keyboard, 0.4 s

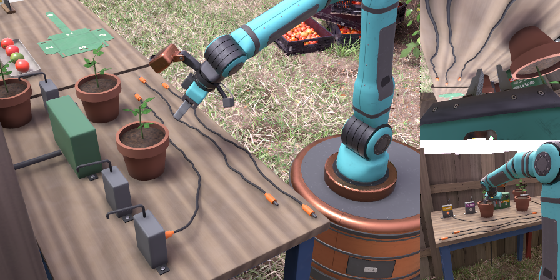R -98 737 1218, -55 82 17, -31 -1 -95, 30. Camera 1661, -1 57 82, 100 2 0

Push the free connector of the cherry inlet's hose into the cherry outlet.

> a37 f12 w82 e12 l1
